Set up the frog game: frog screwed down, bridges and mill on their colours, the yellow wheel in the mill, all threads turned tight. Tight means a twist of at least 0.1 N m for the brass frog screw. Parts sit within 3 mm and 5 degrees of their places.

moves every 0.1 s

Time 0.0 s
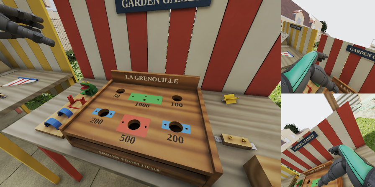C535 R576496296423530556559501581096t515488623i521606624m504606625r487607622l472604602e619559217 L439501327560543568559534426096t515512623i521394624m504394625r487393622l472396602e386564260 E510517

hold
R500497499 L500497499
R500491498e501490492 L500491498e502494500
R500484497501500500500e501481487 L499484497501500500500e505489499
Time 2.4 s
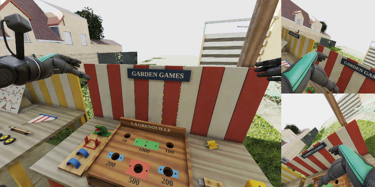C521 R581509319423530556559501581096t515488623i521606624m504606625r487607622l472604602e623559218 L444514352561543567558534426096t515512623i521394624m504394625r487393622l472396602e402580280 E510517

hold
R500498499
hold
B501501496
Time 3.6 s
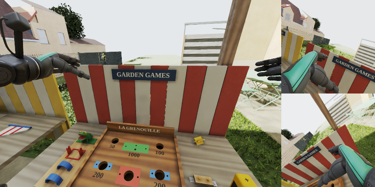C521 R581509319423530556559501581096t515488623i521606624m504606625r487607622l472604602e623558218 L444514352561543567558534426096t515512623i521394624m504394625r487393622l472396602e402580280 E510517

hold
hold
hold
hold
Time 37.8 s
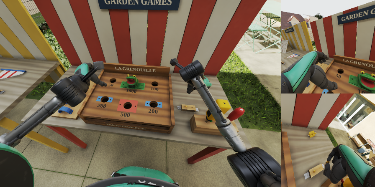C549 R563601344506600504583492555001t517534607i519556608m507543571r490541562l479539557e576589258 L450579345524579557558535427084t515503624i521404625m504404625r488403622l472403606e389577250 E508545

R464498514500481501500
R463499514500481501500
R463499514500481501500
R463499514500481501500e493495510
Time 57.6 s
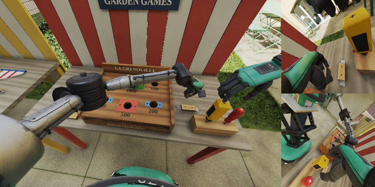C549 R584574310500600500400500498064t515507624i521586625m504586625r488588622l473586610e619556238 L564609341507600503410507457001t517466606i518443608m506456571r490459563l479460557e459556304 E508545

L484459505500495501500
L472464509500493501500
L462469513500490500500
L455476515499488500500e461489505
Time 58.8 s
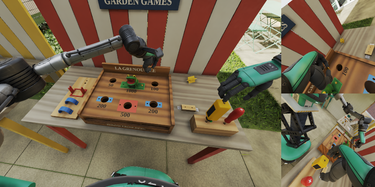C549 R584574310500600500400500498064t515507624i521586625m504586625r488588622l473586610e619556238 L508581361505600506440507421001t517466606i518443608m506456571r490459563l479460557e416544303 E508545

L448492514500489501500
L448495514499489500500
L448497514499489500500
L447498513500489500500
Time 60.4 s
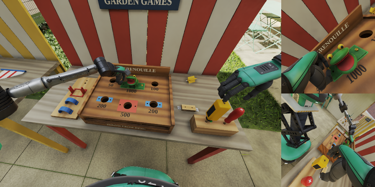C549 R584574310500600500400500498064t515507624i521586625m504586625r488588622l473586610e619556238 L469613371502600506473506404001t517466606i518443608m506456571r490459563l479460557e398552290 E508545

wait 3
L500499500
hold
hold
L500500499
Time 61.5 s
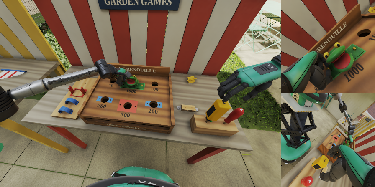C549 R584575310500600500400500498064t515507624i521586625m504586625r488588622l473586610e619556238 L470614370502600506473507404001t517466606i518443608m506456571r490459563l479460557e398553290 E508545

L501501496
L501502497
L500502499
L499502501
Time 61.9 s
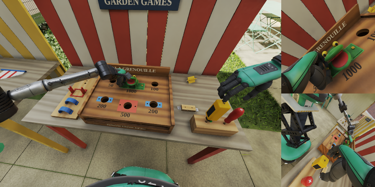C549 R584575310500600500400500498064t515507624i521586625m504586625r488588622l473586610e619556238 L470615369502600506473507404001t517466606i518443608m506456571r490459563l479460557e398553289 E508545

hold
L500501501
hold
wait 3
L499501499
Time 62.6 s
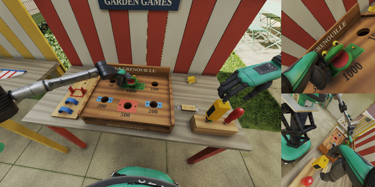C549 R584575310500600500400500498064t515507624i521586625m504586625r488588622l473586610e619556238 L470616370502600506473507404001t517466606i518443608m506456571r490459563l479460557e398553290 E508545

hold
L500502499
L501502499
L500503500
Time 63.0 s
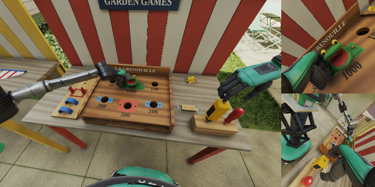C549 R584575310500600500400500498064t515507624i521586625m504586625r488588622l473586610e619556238 L470616369502600506473507404001t517466606i518443608m506456571r490459563l479460557e398554289 E508545

L500502500
hold
hold
Lt500499500i500502499
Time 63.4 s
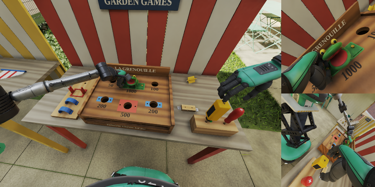C549 R584575310500600500400500498064t515507624i521586625m504586625r488588622l473586610e619556238 L470617369502600506473507404001t517466606i518443608m506456571r490459563l479460557e398554289 E508545

hold
Li500501499
Lt500500499i500499500
Lt500501500
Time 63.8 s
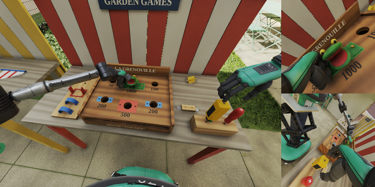C549 R584575310500600500400500498064t515507624i521586625m504586625r488588622l473586610e619556238 L470617369502600506473507404001t517466606i518443608m506456571r490459563l479460557e398554289 E508545

Lt500502500i500498500
Lt500503501i500498500
Lt500503500i499497500
Lt500501500i499497500
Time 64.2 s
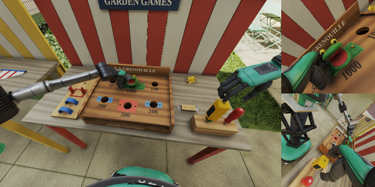C549 R584575310500600500400500498064t515507624i521586625m504586625r488588622l473586610e619556238 L470617369502600506473507404005t517468606i518440608m506456571r490459563l479460557e398554289 E508545

hold
L499497500t500502500i500496500m500500501r500500501l500500501
L499492500m500500502r500500502l500500502
L495485499
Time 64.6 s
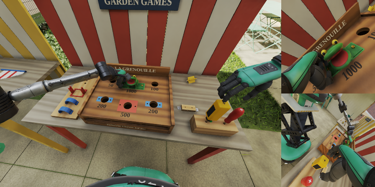C549 R584575310500600500400500498064t515507624i521586625m504586625r488588622l473586610e619556238 L469616369502600506473507404009t517470606i518436608m506456571r490459564l479460557e398553289 E508545

L489480499m500500502r500500502
L482474498m500500502l500500501
L475469496r500501501
L475472494499499497500
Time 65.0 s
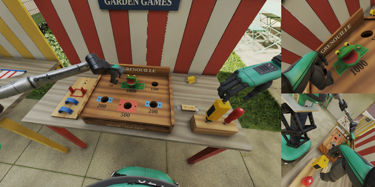C549 R584575310500600500400500498064t515507624i521586625m504586625r488588622l473586610e619556238 L462605368502600507473507404010t517471606i518435608m506456574r490459566l478460559e392548285 E508545

L481480492498498491500
L486489491497497486500
L489493491497496483500
L491495490496495482500
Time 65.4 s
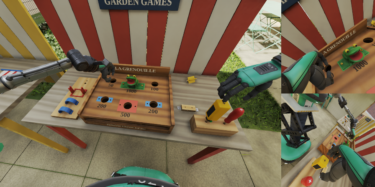C549 R584575310500600500400500498064t515507624i521586625m504586625r488588622l473586610e619556238 L456599365519598504479508403010t517471606i518435608m506456574r490460566l478460559e384544277 E508545

L491496489496495482500
L491497488496495482500
L491497488497496482500
L492497488497496482500
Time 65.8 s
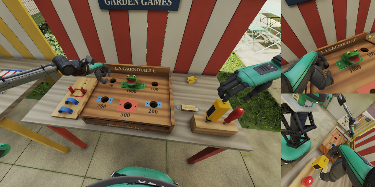C549 R584575310500600500400500498064t515507624i521586625m504586625r488588622l473586610e619556238 L453597360545590501488507401010t517471606i518435608m506456574r490460566l478460559e378541269 E508545

L492498487496496481500
L492498487496496481500
L492498487496495482500
L493498487496496483500
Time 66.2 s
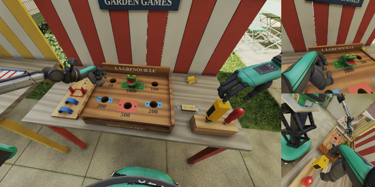C549 R584575310500600500400500498064t515507624i521586625m504586625r488588622l473586610e619556238 L451595354567574501497504400010t517471606i518435608m506456574r490460566l478460559e375538261 E508545

L494498488497496483500
L495498491497496486500
L496498494498497490500
L498498496499499493500
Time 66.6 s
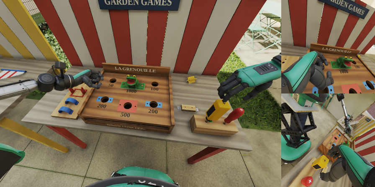C549 R584575310500600500400500498064t515507624i521586625m504586625r488588622l473586610e619556238 L449594350580560503503500400010t517471606i518435608m506456574r490460566l478460559e373535257 E508545

hold
hold
hold
R493503498
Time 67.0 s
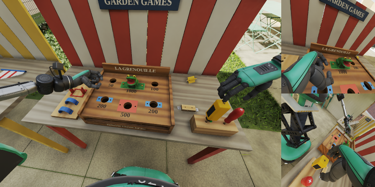C549 R584575310500600500400500498064t515507624i521586625m504586625r488588622l473586610e619556238 L448594350582558503503500400010t517471606i518435608m506456574r490460566l478460559e373535256 E508545

R487508497
R487513497
R490516497
R495522498 L500500500
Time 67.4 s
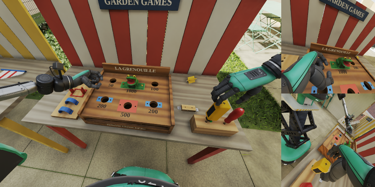C549 R579580309500600500400500498064t515507624i521586625m504586625r488588622l473586610e619558237 L448594350582558503503500400010t517471606i518435608m506456574r490460566l478460559e373535256 E508545

R499526499
R500528500
R500528500
R500524500
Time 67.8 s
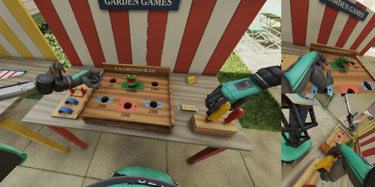C549 R578592309500600500400500498064t515507624i521586625m504586625r488588622l473586610e618561234 L448594350582558503503500400010t517471606i518435608m506456574r490460566l478460559e373535256 E508545

R500518500
R500510500
hold
hold
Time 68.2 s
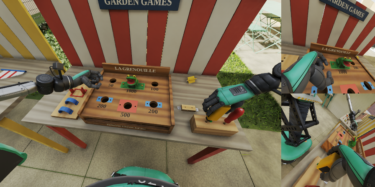C549 R578597309500600500400500498064t515507624i521586625m504586625r488588622l473586610e617563233 L448594350582558503503500400010t517471606i518435608m506456574r490460566l478460559e373535256 E508545

Rt500503500i500498500m500497500r500498500l499502499
Rt500509500i500492500m500492500r500492500l499497499
Rt500512500i500488500m500488500r500488500l499493499
Rt500512500i500488500m500488500r500488500
Rt500510500i500488500m500488500r500488500l500492499
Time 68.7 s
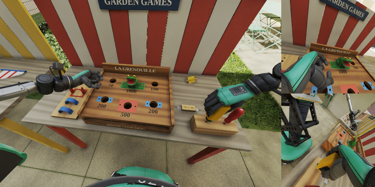C549 R578597309500600500400500498043t515518624i521576626m504575625r488577622l473579609e617563233 L448594350582558503503500400010t517471606i518435608m506456574r490460566l478460559e373535256 E508545

Rt500509500i500489500m500490500r500488500l500489500
Rt500499500i500498500m499500500r500494500l500491500
Rt501517496i500492497m500497498l500495500
Rt503535489i499484495m500494497r500497499
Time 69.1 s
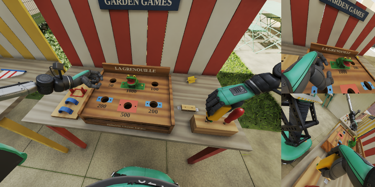C549 R578596309500600500400500498039t515518625i521572626m504571626r488568622l472569609e617563233 L448594350582558503503500400010t517471606i518435608m506456574r490460566l478460559e373535256 E508545

Rt505546481i499477493m500489496r500494498
Ri499476493r500493498
Rt504544481i500472491m501485495l500497500
hold
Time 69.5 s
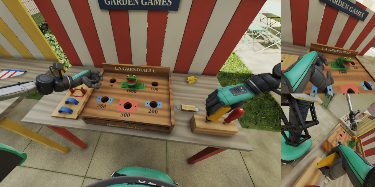C549 R578597309500600500400500498035t517522624i520573626m504571625r487568622l472569609e617563233 L448594350582558503503500400010t517471606i518435608m506456574r490460566l478460559e373535256 E508545

Rt502543481r501493498
hold
hold
R500487500
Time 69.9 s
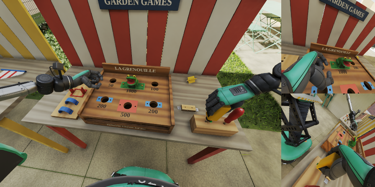C549 R578597309500600500400500498035t517521624i522573626m505571625r488568622l472566609e617563233 L448594350582558503503500400010t517471606i518435608m506456574r490460566l478460559e373535256 E508545

R500474500
R500464500
R499460500500501500500
R497459502500502500500
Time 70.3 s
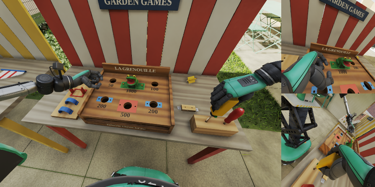C549 R578583309500600500400500498035t517521624i522573626m505571625r488568622l472566609e618559236 L448594350582558503503500400010t517471606i518435608m506456574r490460566l478460559e373535256 E508545

R493461505500504500500
R482463512500510500500
R473464519500515500500
R466468524500518500500t501544481m500486495
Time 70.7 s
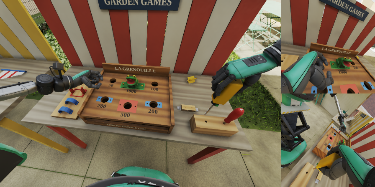C549 R571567314500600500401500512035t517521624i522573626m505571625r488568622l472566609e617558244 L448594350582558503503500400010t517471606i518435608m506456574r490460566l478460559e373535256 E508545

R463474526500519500500
R460482528500519500500
R458489530501518501500
R456495531501518500500
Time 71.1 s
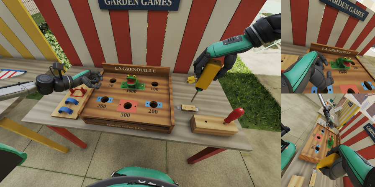C549 R555559326500600499408500539036t516521624i522573626m504571625r488569622l472566609e610557258 L448594350582558503503500400010t517471606i518435608m506456574r490460566l478460559e373535256 E508545

R455499532500518500500
R455500532501518500500
R455500532501518500500
R456500531501518500500
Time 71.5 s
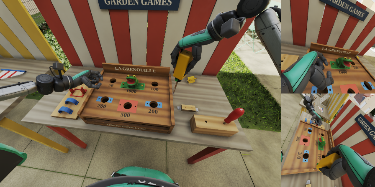C549 R535559340500600499421500562036t516521624i522573626m504571625r488569622l472566609e599556272 L448594350582558503503500400010t517471606i518435608m506456574r490460566l478460559e373535256 E508545

R456500531501517500500
R456500532501517500500
R455500532501518500500
R456501530501518500500
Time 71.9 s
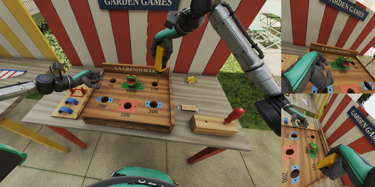C549 R516559354500600499440500580036t516521624i522573626m504571625r488569622l472566609e583553284 L448594350582558503503500400010t517471606i518435608m506456574r490460566l478460559e373535256 E508545

R459503528501516500500
R465509520501513499500
R473516512501509499500
R480520506501506500500
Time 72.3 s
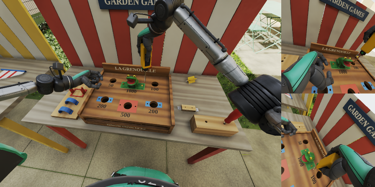C549 R501563363500600499457501590036t516521624i522573626m504571625r488569622l472566609e569550289 L448594350582558503503500400010t517471606i518435608m506456574r490460566l478460559e373535256 E508545

R486519502501504500500
R492511500500502500500
hold
hold
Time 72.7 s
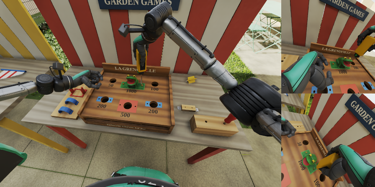C549 R497568364500600500460500592036t516521624i522573626m504571625r488569622l472566609e566552290 L448594350582558503503500400010t517471606i518435608m506456574r490460566l478460559e373535256 E508545

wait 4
R501499500
R502500502t501544481
R503501504
R502501504
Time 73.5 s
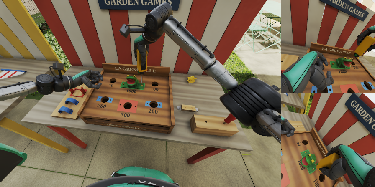C549 R498569365500600500460500592036t515521624i522573626m504571625r488569622l472566609e566552289 L448594350582558503503500400010t517471606i518435608m506456574r490460566l478460559e373535256 E508545

R501500502
R501500500
R501500500
R500501500
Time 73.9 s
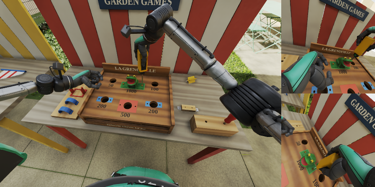C549 R498570365500600500460500592036t515521624i522572626m504571625r488569622l472566609e566553289 L448594350582558503503500400010t517471606i518435608m506456574r490460566l478460559e373535256 E508545

hold
R500500499
R500500499
hold
R500499499
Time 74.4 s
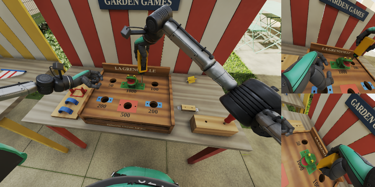C549 R498570365500600500460500592036t515521624i522572626m504571625r488569622l472566609e566553289 L448594350582558503503500400010t517471606i518435608m506456574r490460566l478460559e373535256 E508545

hold
R500499500
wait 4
R500500500
R501502500
R501503499500501500500
R501504499
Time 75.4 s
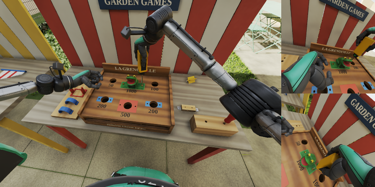C549 R498570365500600500461500592036t515521624i522572626m504571625r488569622l472566609e566553289 L448594350582558503503500400010t517471606i518435608m506456574r490460566l478460559e373535256 E508545

R500504500
hold
R500505500
R501505500
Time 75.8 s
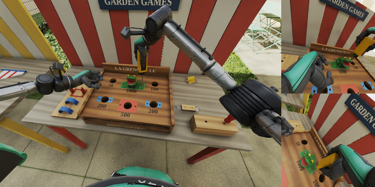C549 R498570365500600500461500592036t514521624i522572626m504571625r488569622l472566609e566553290 L448594350582558503503500400010t517471606i518435608m506456574r490460566l478460559e373535256 E508545

R501505500
R501505500500501500500
hold
hold
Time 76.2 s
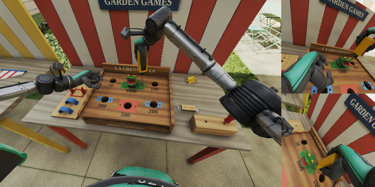C549 R498570365500600501461499592036t514521624i522572626m504571625r488569622l472566609e566554289 L448594350582558503503500400010t517471606i518435608m506456574r490460566l478460559e373535257 E508545

hold
hold
R501506500t504544481i498473491
R501505500499501500500
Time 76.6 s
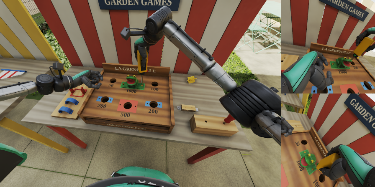C549 R498571365499600501462499592036t515521624i520572625m504571625r488569622l472566609e567554289 L448594350582558503503500400010t517471606i518435608m506456574r490460566l478460559e373535257 E508545

hold
R500505501
hold
R501505500
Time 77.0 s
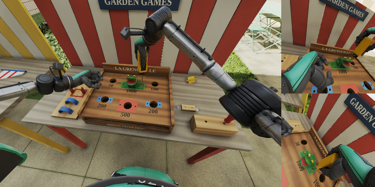C549 R498571366499600500462500593035t515521624i519572625m504571625r488569622l472566609e566553289 L448594350582558503503500400010t517471606i518435608m506456574r490460566l478460559e373535257 E508545

hold
R501505500500501499500
hold
R500506500
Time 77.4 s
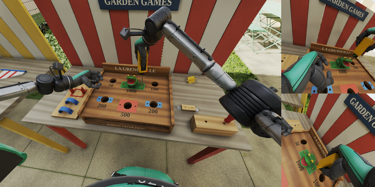C549 R498571366500600501463499593035t515521624i519572625m504571625r488569622l472566609e566554289 L448594350582558503503500400010t517471606i518435608m506456574r490460566l478460559e373535257 E508545

hold
R501505500499501500500
hold
hold
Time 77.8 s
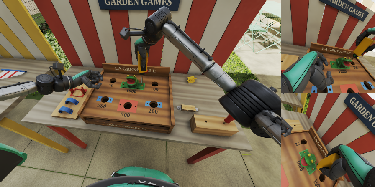C549 R498571365500600500464500593035t515521624i519572625m504571625r488569622l472566609e566554289 L448594350582558503503500400010t517471606i518435608m506456574r490460566l478460559e373535257 E508545

hold
R501505500
hold
R501506500
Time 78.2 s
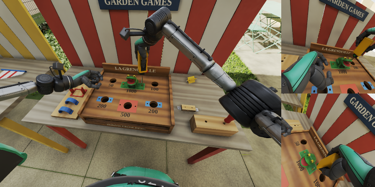C549 R498571365500600500464500593035t515521624i519572625m504571625r488569622l472566609e566554289 L448594350582558503503500400010t517471606i518435608m506456574r490460566l478460559e373535257 E508545

R500506500500501500500
hold
R501505500
hold
